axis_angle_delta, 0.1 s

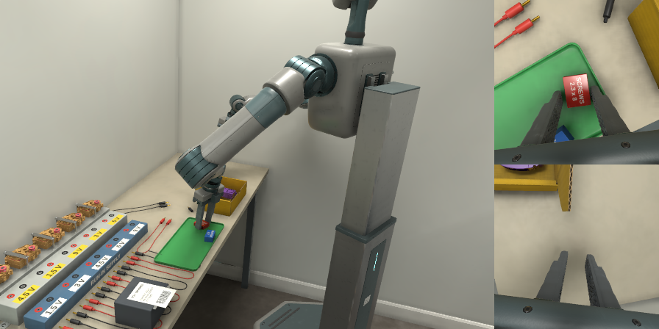R 697 -46 147, 18 10 -98, 93 29 20, 30. L 396 345 22, 17 3 -99, 15 -99 0, 48. Base. Camera -668 1283 860, 62 -69 -38, -72 -69 7

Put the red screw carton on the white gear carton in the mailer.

left position: 0.0 0.0 0.0; rotation: 0.28 -0.96 0.00 0.4; gripper: 4.5
base: 0.0 0.0 0.0
